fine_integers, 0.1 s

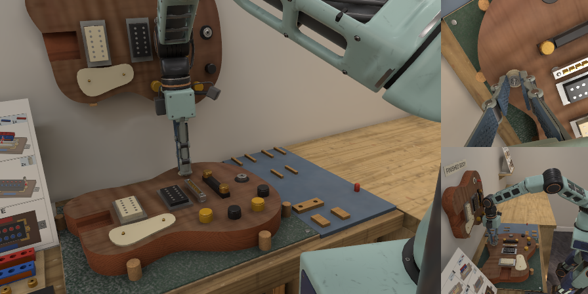R 565 281 78, 0 0 -100, -99 -14 0, 21. Base. Camera -209 281 412, 93 -11 -36, -13 -99 -5
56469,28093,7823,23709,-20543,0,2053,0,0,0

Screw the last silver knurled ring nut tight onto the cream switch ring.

56465,28079,7853,23727,-20513,-24,3074,-11,-11,0
